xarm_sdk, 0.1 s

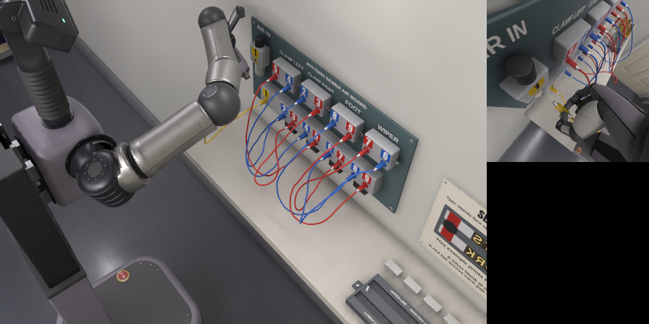R 552 29 264, 29 46 -84, 2 -88 -47, 0, tips 15 29 91, 16 46 93, 5 38 52, -9 37 47. Base. Camera -102 -914 1269, 36 52 -77, 80 -60 -4
arm.set_servo_cartesian([552.2, 29.3, 264.1, -150.7, -15.5, -6.9])
arm.set_gripper_position(4)
arm.move_thumb(14.6, 29.0, 90.8)
arm.move_index(15.9, 46.4, 92.6)
arm.move_middle(5.1, 37.6, 52.4)
arm.move_ring(-8.9, 36.8, 46.7)
base.move(0.0, 0.0, 0.0)

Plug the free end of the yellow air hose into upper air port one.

arm.set_servo_cartesian([560.9, 28.9, 263.4, -150.8, -15.7, -7.2])
arm.set_gripper_position(0)
arm.move_thumb(16.3, 40.4, 84.7)
arm.move_index(17.7, 35.4, 85.5)
arm.move_middle(5.1, 37.5, 52.5)
arm.move_ring(-9.0, 36.4, 46.0)
